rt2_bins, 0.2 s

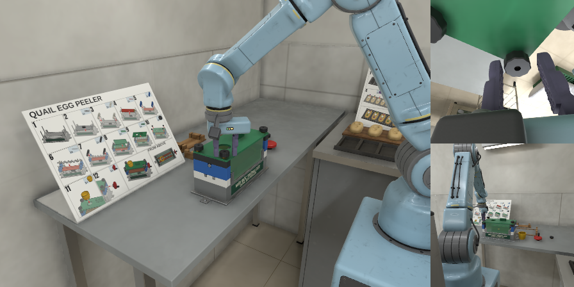R 512 145 152, 1 0 -100, -76 -65 0, 36. Base. Camera 109 756 474, 52 -77 -38, -83 -56 0

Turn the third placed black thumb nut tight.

0 123 131 128 128 128 215 128 128 128 128
